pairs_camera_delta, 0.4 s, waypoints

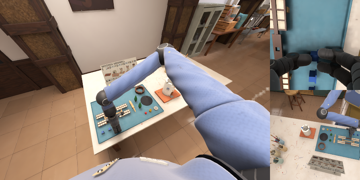R -157 299 750, 0 68 74, 45 66 -61, 10, tips 0 -18 159, 15 15 161, -15 15 160. Base. Head -3 47. Camera 782, 0 -68 -73

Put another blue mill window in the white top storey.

position x=+32 y=-51 z=-24 rotation rx=-0.4 ry=-1.1 rz=-0.9 grip=-10 thumb thumb_x=+0 thumb_y=+7 thumb_z=-3 index index_x=+0 index_y=-6 index_z=-3 middle middle_x=+0 middle_y=-4 middle_z=-2 | base forward=+0 left=+0 turn_left=+0.0 | head pan=+0.2 tilt=+0.0
